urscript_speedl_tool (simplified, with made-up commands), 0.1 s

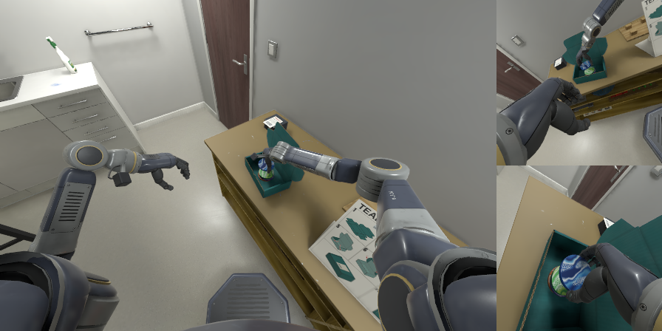R 96 658 537, 0 100 0, -13 0 99, 76, tips 15 5 124, 21 97 125, 4 95 125, -12 91 122, -28 91 108. L -236 465 309, 18 98 -6, -70 9 -71, 45, tips 15 -17 125, 21 -77 125, 4 -77 125, -12 -77 122, -28 -80 109. Base. Head -1 51. Camera 1562, 0 78 63, 100 0 0

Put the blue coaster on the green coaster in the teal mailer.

right: speedl(in_tool([-0.012, 0.003, 0.003, 0.00, 0.00, 0.00]), a=5)
right: rq_move(92)
right: set_thumb([0.000, 0.000, 0.000])
right: set_index([0.000, 0.000, 0.000])
right: set_middle([0.000, 0.000, 0.000])
right: set_ring([0.000, 0.000, 0.000])
right: set_little([0.000, 0.000, 0.000])
left: speedl(in_tool([0.000, 0.000, 0.000, 0.00, 0.00, 0.00]), a=5)
left: rq_move(136)
left: set_thumb([0.000, 0.000, 0.000])
left: set_index([0.000, 0.000, 0.000])
left: set_middle([0.000, 0.000, 0.000])
left: set_ring([0.000, 0.000, 0.000])
left: set_little([0.000, 0.000, 0.000])
set_base([0.000, 0.000, 0.00])
set_head([0.00, 0.00])
